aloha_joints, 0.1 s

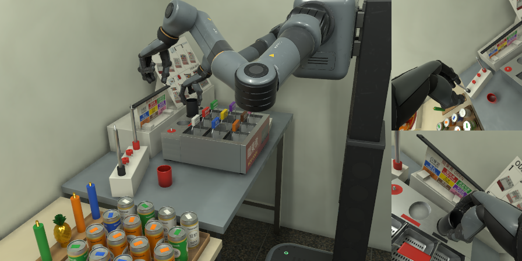R joints 42 49 -68 106 21 -67 77, 587 -116 193, 0 -1 -100, 100 -4 0, 46, tips 17 13 123, 26 76 125, 6 76 125, -13 42 57. L joints 11 71 -3 135 56 -83 45, 508 289 420, 0 0 -100, -100 3 0, 28, tips 17 -25 124, 25 -69 124, 6 -69 125, -13 -40 66. Torso joints 786. Base. Camera -81 1285 741, 39 -83 -40, -91 -40 -5
[0.188, 1.245, -0.044, 2.364, 0.980, -1.444, 0.791, 0.29, 0.017, -0.025, 0.124, 0.025, -0.069, 0.124, 0.006, -0.069, 0.125, -0.013, -0.040, 0.066, 0.733, 0.855, -1.179, 1.849, 0.366, -1.168, 1.348, 0.48, 0.017, 0.013, 0.123, 0.026, 0.076, 0.125, 0.006, 0.076, 0.125, -0.013, 0.042, 0.057, 0.786, 0.000, 0.000, 0.000]

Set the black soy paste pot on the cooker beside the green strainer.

[0.187, 1.245, -0.043, 2.364, 0.980, -1.444, 0.790, 0.28, 0.017, -0.025, 0.124, 0.026, -0.068, 0.124, 0.006, -0.069, 0.124, -0.013, -0.041, 0.066, 0.728, 0.846, -1.184, 1.834, 0.356, -1.157, 1.350, 0.33, 0.018, 0.027, 0.122, 0.025, 0.069, 0.123, 0.006, 0.068, 0.122, -0.013, 0.041, 0.058, 0.786, 0.000, 0.000, 0.000]
